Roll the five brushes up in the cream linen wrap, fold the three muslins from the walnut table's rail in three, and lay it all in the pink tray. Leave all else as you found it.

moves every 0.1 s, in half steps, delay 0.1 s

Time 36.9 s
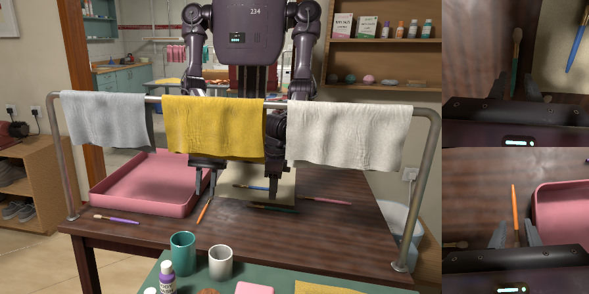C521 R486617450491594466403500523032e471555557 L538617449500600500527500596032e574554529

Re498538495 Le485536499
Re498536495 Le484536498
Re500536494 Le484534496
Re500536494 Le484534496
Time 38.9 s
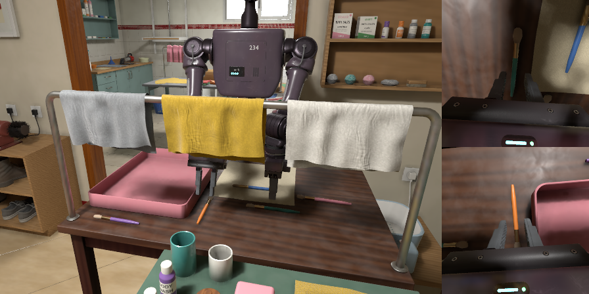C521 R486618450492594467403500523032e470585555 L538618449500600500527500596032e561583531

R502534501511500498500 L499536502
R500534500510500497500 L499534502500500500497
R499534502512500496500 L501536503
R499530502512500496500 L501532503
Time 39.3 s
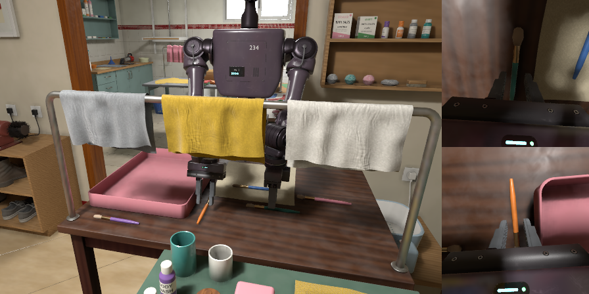C521 R486626450494597476403500524029e473584553 L538626449500600500527500596032e564584531

R500518500 L501518503
hold
L499498504
hold
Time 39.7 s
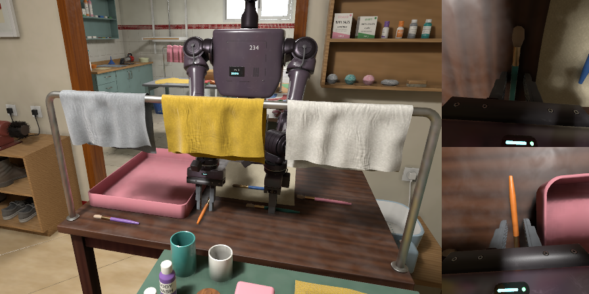C521 R486629449495598480403500523029e475582550 L538630449500600500527500596029e566585531

hold
hold
R499498502500500500497 L500498500500500500497
L499498502500500500497
hold
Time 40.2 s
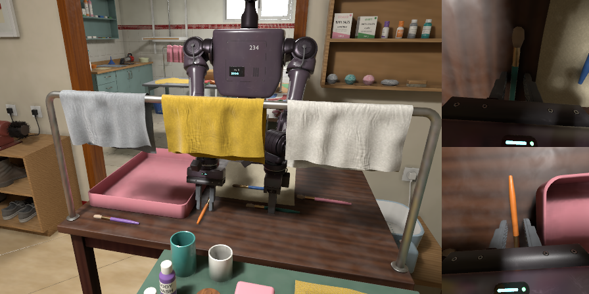C521 R486629450495598480403500523029e475582550 L538630449500600500527500596029e566585531

R500498504500500500497
R500498504500500500497 L499500502500500500497
R499500502500500500497
R499500502500500500497 L501498503498500499497
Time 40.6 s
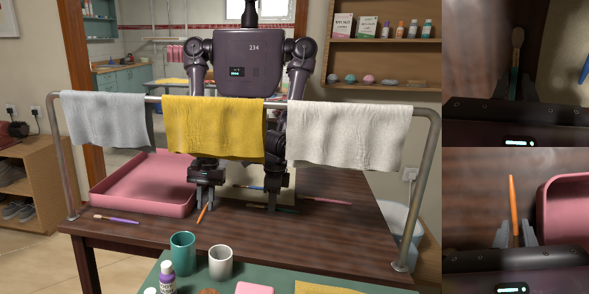C521 R486629450495598480403500523021e475582551 L538630449500600500527500596023e566585531

R499498502500500500497
R501498503500500500497 L501498503500500500497
R501498503498500499497
R499498502498500499497 L499498502500500500497
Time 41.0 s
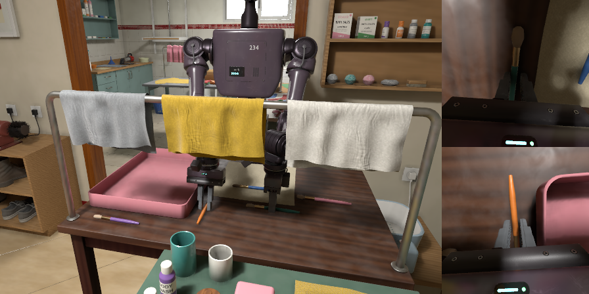C521 R486629450495598480403500523015e475582550 L538630449500600500527500596017e566585531

R497498501500500500497
R499498502500500500497 L499498502500500500497
R501498503500500500497
L499498502500500500497
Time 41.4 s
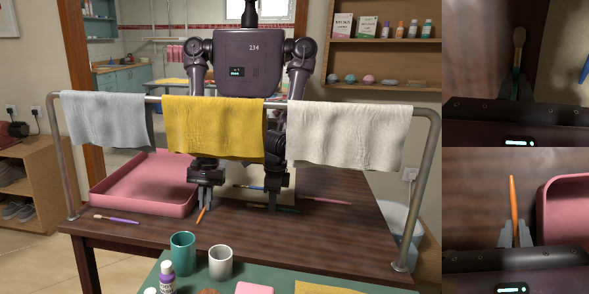C521 R486629450495598480403500523011e475582551 L538630449500600500527500596011e566585531

hold
hold
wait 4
Le504504500
hold
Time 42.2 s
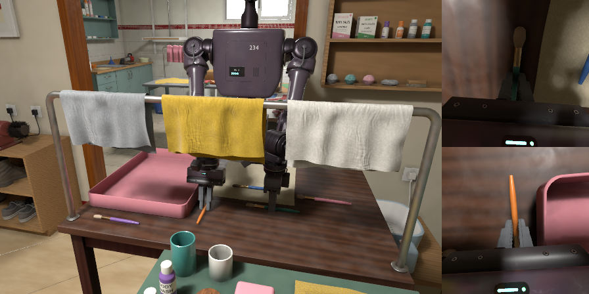C521 R486629450495598480403500523011e475582551 L538630449500600500527500596010e566585531

Le507504503
L499496502
L500484504496500500500
L499468508493500502500
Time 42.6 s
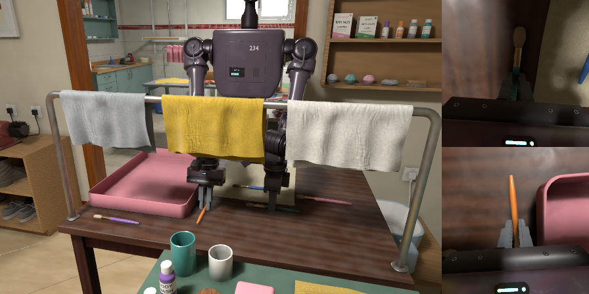C521 R486629450495598480403500523011e475583551 L538629449500600500527500596010e567586533

L495456513490500503500
L493450519488500504500
L491460535486500503500e509518540
L489474551486500503500e521522553
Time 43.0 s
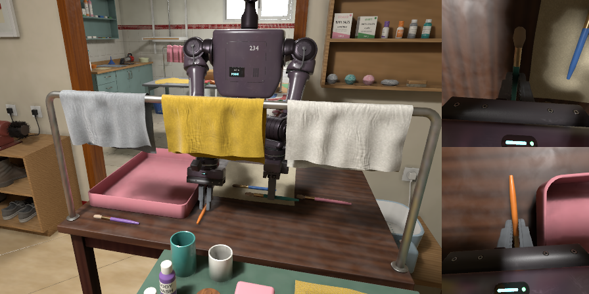C521 R486629450495598480403500523011e475583551 L537620452498600491527509596010e566588537

L487488563486500503500e525522563
L485496569483498504500
L486500572483498504500
L486500572485500505500
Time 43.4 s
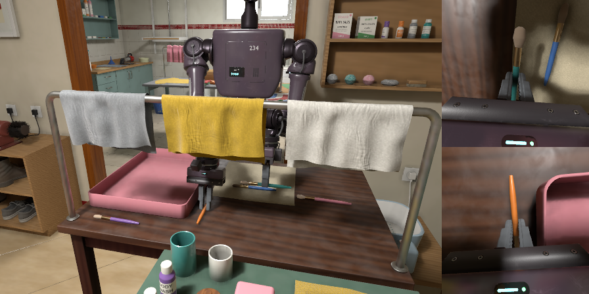C521 R486629450495598480403500523011e475583550 L534617467495598479526522594010e572593552

L484500571485500505500
L484502571484500503500
L486510561486500503500
L488520549490500503500
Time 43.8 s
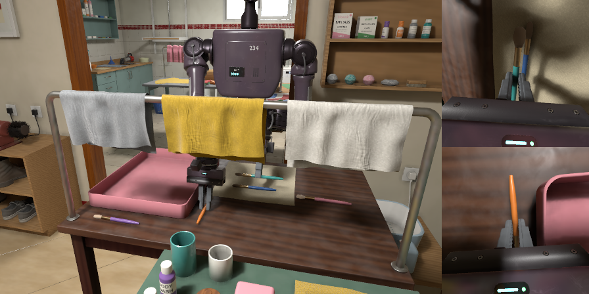C521 R486629450495598480403500523011e475583550 L530618482492594467525534591010e588595563

L492532527495500502500
L496538509
L497532501
L497524501
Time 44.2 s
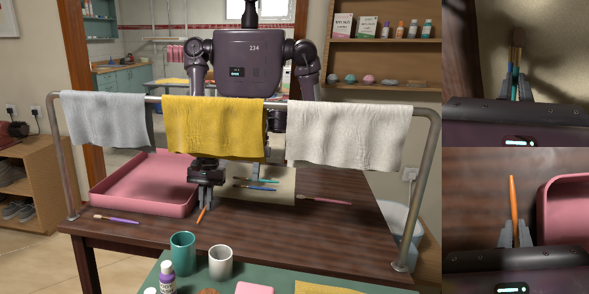C521 R486629450495598480403500523011e475583550 L529625487491593464524537589010e602593562

L500512500
hold
hold
hold
L499498502500498500508
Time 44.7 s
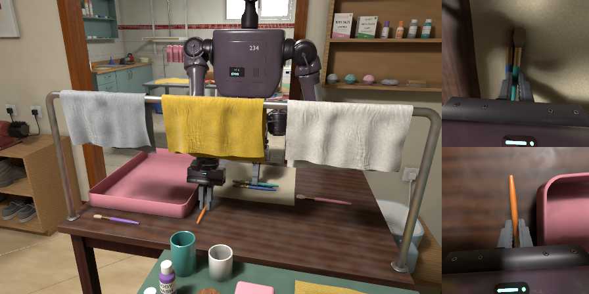C521 R486629450495598480403500523011e475583550 L529628487491593464524537590010e603592561

hold
hold
hold
hold
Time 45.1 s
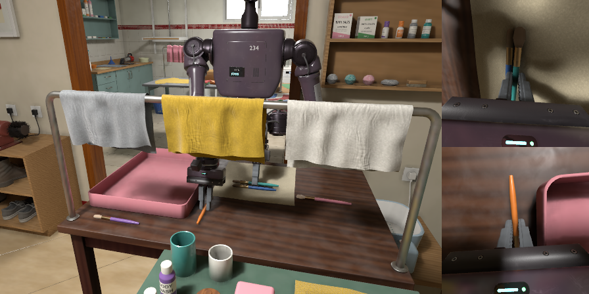C521 R486629450495598480403500523011e475583550 L529628487491593464523537590010e603592560

hold
hold
hold
hold
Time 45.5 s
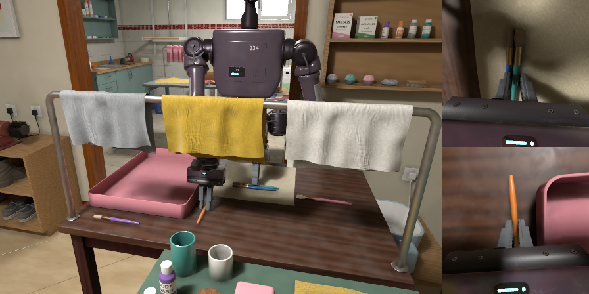C521 R486629450495598480403500523011e475583550 L529628487491593464523537590018e603592560

hold
L499484508
L502468511500502500503
L511458511
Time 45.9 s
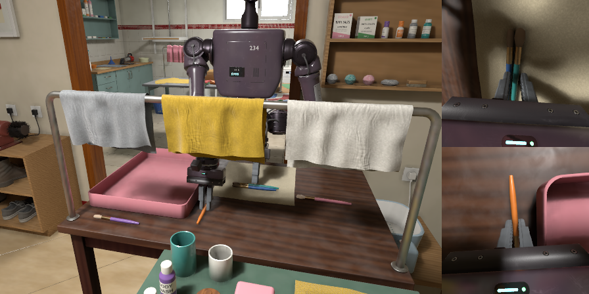C521 R486629450495598480403500523011e475583550 L529625487491593464524537590018e603592561

L522456504503500499504
L540468490505500498500
L557482474508502497500
L567492465510502495500
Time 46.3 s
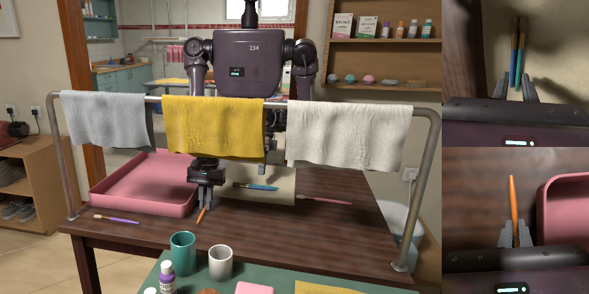C521 R486629450495598480403500523011e475583550 L536618486491594467525534591022e595594569

L569496464510500495504
L570496462510500495500
L571494460510502495500
L571494460510502497500
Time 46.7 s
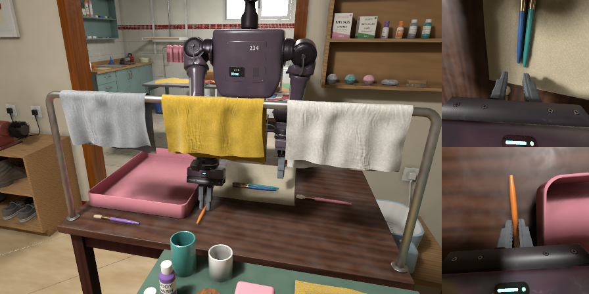C521 R486629450495598480403500523011e475583550 L551617478494597475527525593026e579595573

L570494462510500495503
L570494462512500496500e488500442
L572494463510502495500e502500439
L572494463510502495500e506496438
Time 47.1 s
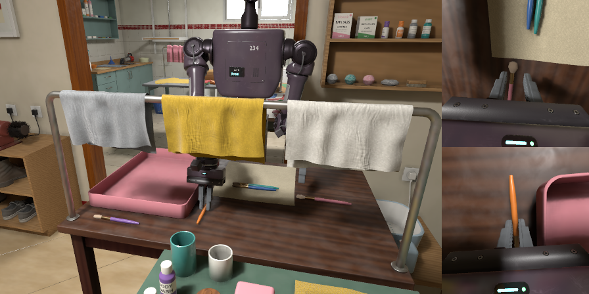C521 R486629450495598480403500523011e475583550 L567616469495599484528516595029e570594563

L565498465510500495500
L549518473510500495500
L534538485510500495500
L515548493510500497500
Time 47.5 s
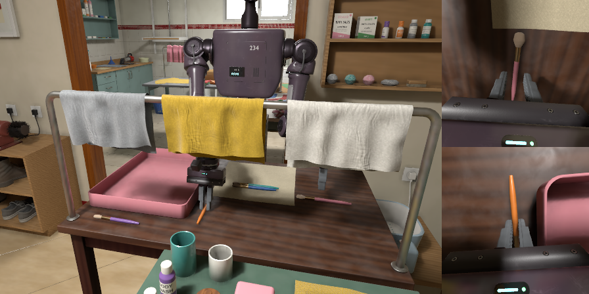C521 R486629450495598480403500523011e475583550 L580619462498600493529507595029e572593551

L504548500510500497500
L499538502
L499524502503500499500
L499512504
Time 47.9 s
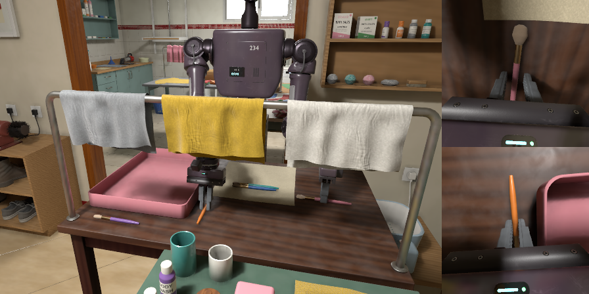C521 R486629450495598480403500523011e475583550 L581629461500600499529501596029e576593549

hold
hold
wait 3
L497496501
hold
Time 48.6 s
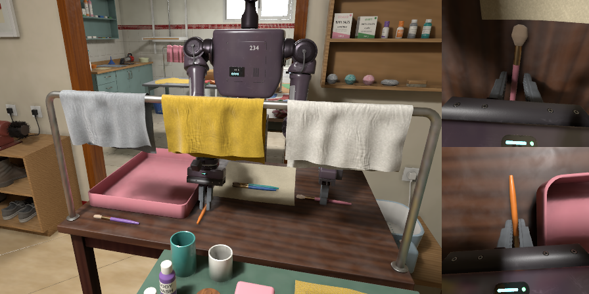C521 R486629450495598480403500523011e475583550 L581630461500600500529500596029e576593549

hold
hold
R499480502495500502500 L497498501500500500497
R499458502488500504500 L497498501500500500497
R501440503483498504500
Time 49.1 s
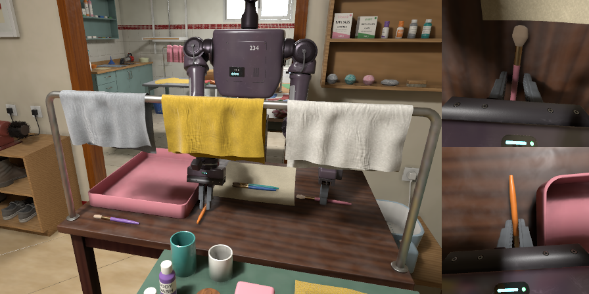C521 R486628450494597478403500523011e474583551 L581630461500600500529500596029e576593549

R503432503481496506500 L500498504500500500497
R508444507483490506500
R513464511486480508500 L499498502501500498497
R518482513492472510500
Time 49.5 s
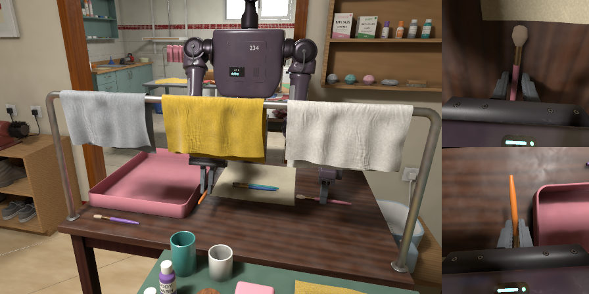C521 R487615450492593465402498520011e470585555 L581630461499600500529500596023e576593549

R520494514496470509500 L499498502500500500497
R522498515496468509500 L499498502
R521500517496466509500 L499498502498500499497
R521498519498466510500
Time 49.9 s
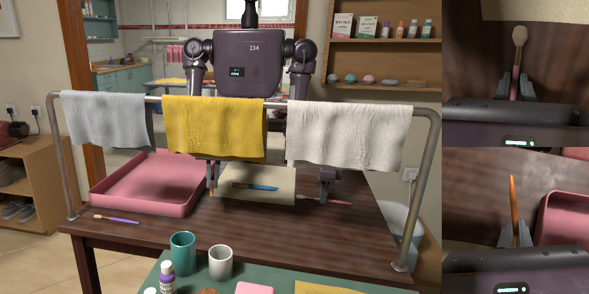C521 R492613453494591459400492497011e469587559 L581630461500600500529500596017e576593549

R520498516498468510500 L499498502500500500497
R521500517496468509500
R521498517497468507500 L499498502500500500497
R521498517499468508500
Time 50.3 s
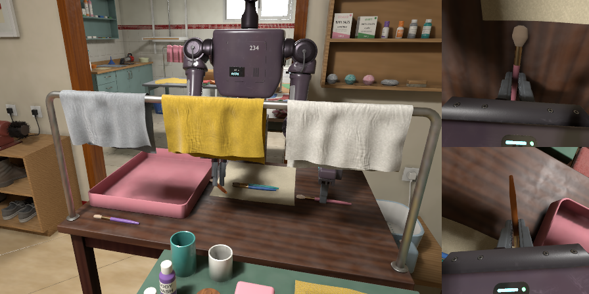C521 R497613456497590456405484472011e469589562 L581630461500600500529500596011e576593549

R521498517496468509500
R521500517496468509500
R521500517496468509500
R523498517496468509500
